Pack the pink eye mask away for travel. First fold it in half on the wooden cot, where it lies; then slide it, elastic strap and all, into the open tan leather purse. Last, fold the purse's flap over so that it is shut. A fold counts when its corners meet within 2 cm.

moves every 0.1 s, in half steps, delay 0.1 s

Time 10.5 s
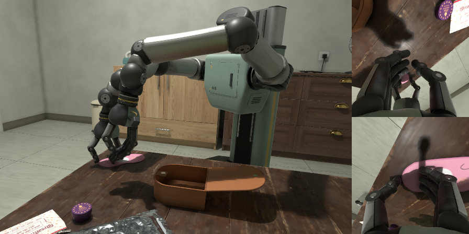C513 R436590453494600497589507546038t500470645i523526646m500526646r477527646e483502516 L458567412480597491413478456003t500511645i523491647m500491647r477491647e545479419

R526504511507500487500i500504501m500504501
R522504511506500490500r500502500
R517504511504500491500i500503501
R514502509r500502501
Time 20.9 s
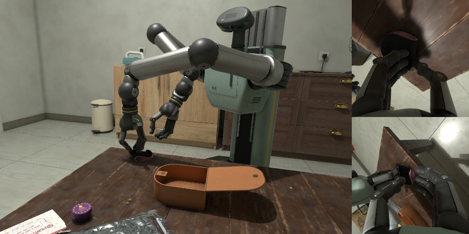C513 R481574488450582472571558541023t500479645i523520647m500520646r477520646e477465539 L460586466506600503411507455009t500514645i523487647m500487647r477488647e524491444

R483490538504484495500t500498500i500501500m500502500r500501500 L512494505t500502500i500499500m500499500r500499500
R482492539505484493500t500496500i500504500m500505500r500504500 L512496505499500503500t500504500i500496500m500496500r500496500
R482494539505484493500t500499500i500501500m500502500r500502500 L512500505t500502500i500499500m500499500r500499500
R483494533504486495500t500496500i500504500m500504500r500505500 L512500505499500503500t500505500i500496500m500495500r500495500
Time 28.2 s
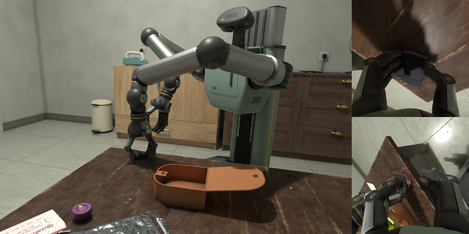C513 R475572502462586467565550556042t500469645i523529647m500529647r477529647e465465571 L469591460506600503412507454040t500528644i523471647m500470647r477470647e529490434

L505516502m500501500r500501500
L505518502t500504502
Lt500505502
hold
Lt500506502
hold
Lt500507503r500502500
Lm500502500
Lt500508503r500502499
hold
Lm500501499
Lt500509503r500501500
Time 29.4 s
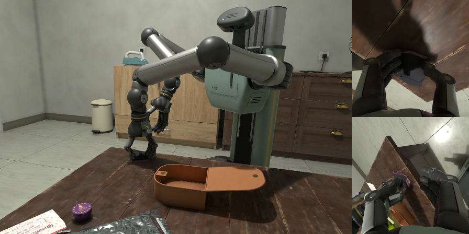C513 R475572502462586467565551556042t500469645i523529647m500529647r477529647e465466571 L469591460506600503412506454040t500529644i523471647m500471647r477472646e529490433

L502496499501500497500
L503488501t500510503
L496482502503500496500r500500501
L484470508503502496500m500499501r500499501
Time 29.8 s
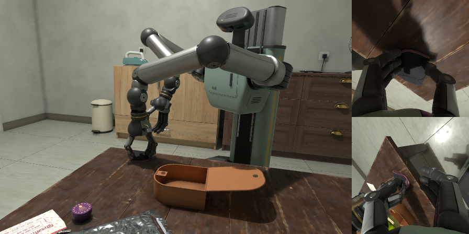C513 R475572502462586467566550556042t500469645i523529647m500529647r477529647e465465571 L469588460507600503412507454046t500536647i523471647m500472646r477472646e529489434

L471472510503502496500t500500499r500499500
L465484511502500495500t500495498
L473494509t500494498
Lt500495499
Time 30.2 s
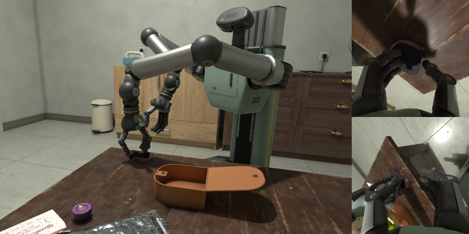C513 R475572502462586467565550556042t500469645i523529647m500529647r477529647e466465571 L463585462510599505412511454046t500535646i523471647m500471647r477471646e525489441

Lt500497499
hold
hold
L499508498
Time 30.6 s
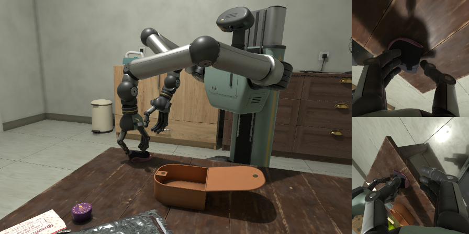C513 R475572502462586467565550556042t500469645i523529647m500529647r477529647e466465571 L462585462510599505412511454043t500531645i523471647m500471647r477471646e524489443

L495518496499500503500
L494522496
L495520496499500503500
L496512497
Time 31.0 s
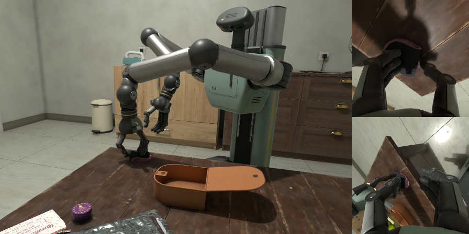C513 R475572502462586467566550556042t500469645i523529647m500529647r477529647e465465571 L461589461508600504411509454042t500531645i523471647m500471647r477471646e524492443

hold
L503498501
hold
hold
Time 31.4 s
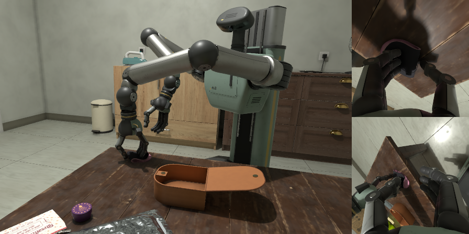C513 R475572502462586467565550556042t500469645i523529647m500529647r477529647e465465571 L461589461508600504411509454042t500531645i523471647m500471647r477471646e524492443

hold
L502502499501500502500
L503506501
L503506501
L503506501
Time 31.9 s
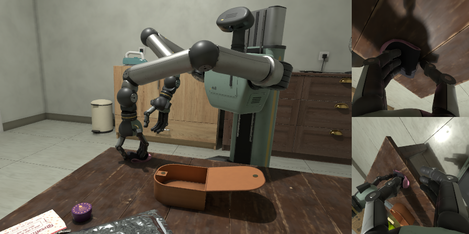C513 R475572502462586467565550556042t500469645i523529647m500529647r477529647e465465571 L461590461507600504411509454042t500531645i523472647m500471647r477471646e524492442

L503506501i500499499
L503506501t500498500i500502500m500502500r500501501
Lm500501500r500500501
L505504502t500495499i500503500m500503500r500502500
L508504503t500490498i500506499m500505499r500504499
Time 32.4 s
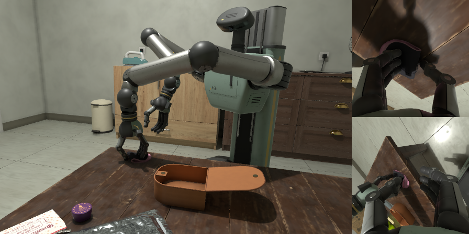C513 R475572502462586467565550556042t500469645i523529647m500529647r477529647e465465571 L461591461508600504411509454040t500530645i523473647m500472647r477473647e524493442

L509504504m500505499r500504499
L508504503t500489497i500507499m500506499r500505499
L506504504t500490497i500507499m500506499r500505499
L506504504t500492498m500506499r500505499
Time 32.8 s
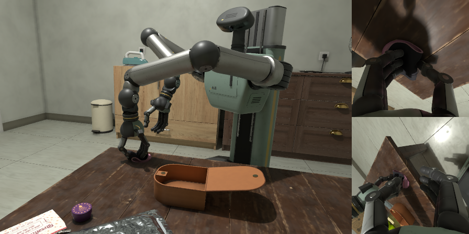C513 R475572502462586467565550556042t500469645i523529647m500529647r477529647e465465571 L462591462508600505411509454026t500521643i523478646m500477645r477477645e524493441

L506504504t500494499i500506500m500505500r500505500
L506504504m500505500
L506504504t500496499i500505499m500505500r500504500
L505504502t500496499i500505499m500504500r500503500
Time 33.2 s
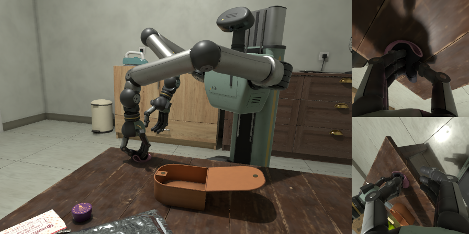C513 R475572502462586467565550556042t500469645i523529647m500529647r477529647e465465571 L464591463508600504411509454013t500514641i523484645m500483645r477483645e525492440

L505504502t500496500m500504500r500503500
Lt500496500i500504500
Lm500503500r500502500
Lt500496499i500504500m500504500r500503500
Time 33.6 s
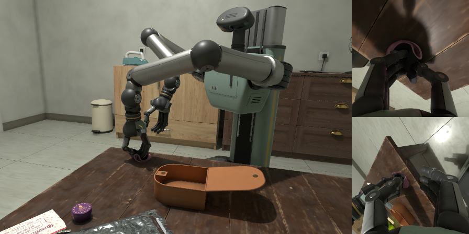C513 R475572502462586467565550556042t500469645i523529647m500529647r477529647e465465571 L464591463508600504411509454006t500510641i523487645m500486645r477487644e525492439

hold
Lt500496499i500504499m500504499r500503500
Li500504499m500505499r500503500
Lt500496499
Li500504499r500503499
L502496499500500500500
L502486499t500497499i500503500r500503500
L502472499m500504499r500502500
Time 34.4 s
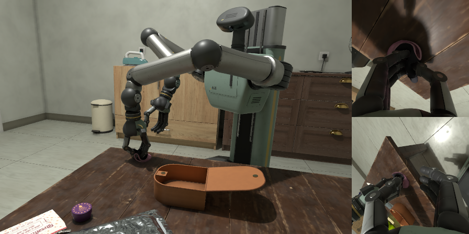C513 R475572502462586467566550556042t500469645i523529647m500529647r477529647e465465571 L464590463508600505412509454005t500509642i523491644m500487646r477489645e525492439

L504448498t500497499
L507428492e514444502
L516418478e526432493
L526410462498500501500e538436478
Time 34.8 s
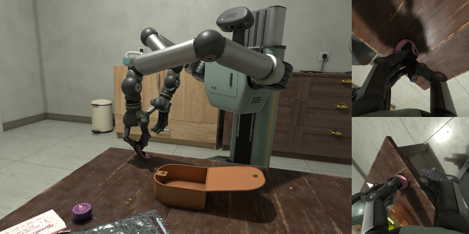C513 R475572502462586467565550556042t500469645i523529647m500529647r477529647e465465571 L466576461507600504411509454005t500510642i523492645m500487646r477490645e529480438

L537420450496496505500t500497499e548434471
L543430440490490507500m500504499e560436463
L549458430481480512500e561458453
L552488426475472517500
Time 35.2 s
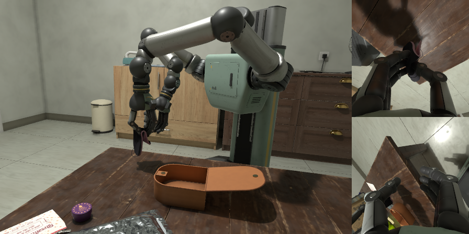C513 R475572502462586467565550556042t500469645i523529647m500529647r477529647e465465571 L475562448501600497415499447005t500510642i523492645m500487646r477490645e542468429

L556502422471466522500t500497499
L558504421470464524500
L556504422469464523500
L557506419469464523500t500497499e539492475
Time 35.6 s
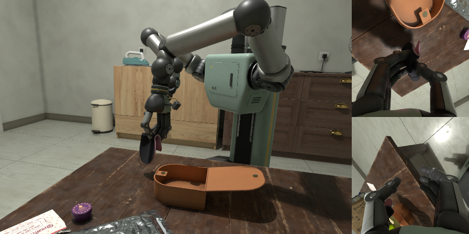C513 R475572502462586467565550556042t500469645i523529647m500529647r477529647e465465571 L485562432489596476432475431005t500510642i523492645m500487646r477490645e553466420

L556508420469464523500
L556508420467464524500m500504499e520488494
L555508423467466524500e508482507
L554506425469466523500e499492507
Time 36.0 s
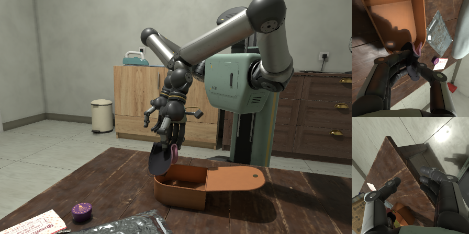C513 R475572501462586467565550556042t500469645i523529647m500529647r477529647e465465571 L499564411482583447462445426005t500510643i523492645m500487646r477490645e561463416

L547506433474470520500e494506501
L537506445479476515500e485500510
L526502464485482510500e481492519
L518498477488488508500e482492518
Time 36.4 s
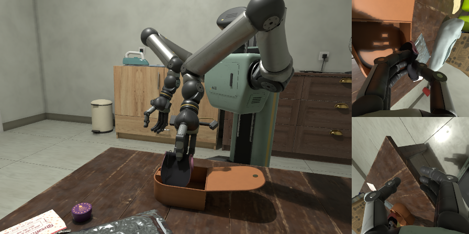C513 R475572501462586467565550556042t500469645i523529647m500529647r477529647e465465571 L507565399484571432483430431005t500510643i523492645m500488646r477490645e559462418

L510500488e489498510
L503500496498498501500
hold
hold
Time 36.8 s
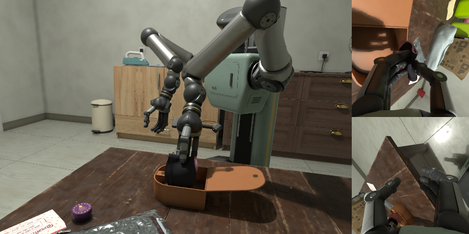C513 R475572501462586467565550556042t500469645i523529647m500529647r477529647e465465571 L508565397485569429486428432005t500510643i523492645m500487646r477490645e558461419

hold
hold
hold
hold
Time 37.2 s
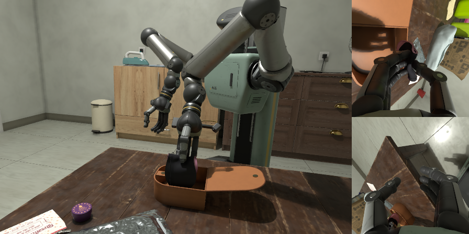C513 R475572501462586467565550556042t500469645i523529647m500529647r477529647e465465571 L508565397485569430486428432005t500510643i523492645m500487646r477490645e558461419

hold
hold
hold
hold
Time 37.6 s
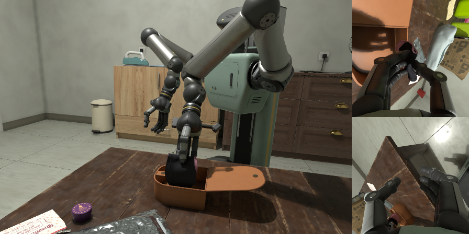C513 R475572501462586467565550556042t500469645i523529647m500529647r477529647e465465571 L508565397485569430486428432005t500510643i523492645m500487646r477490645e558462419

hold
hold
hold
hold
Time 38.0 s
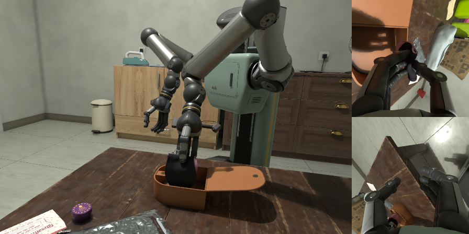C513 R475572501462586467565550556042t500469645i523529647m500529647r477529647e465465571 L508565397485569430486428432005t500510643i523492645m500487646r477490645e558462419

L504498503506500499500
L505498504514500497500
L505496506522498495500
L506496508530498493500
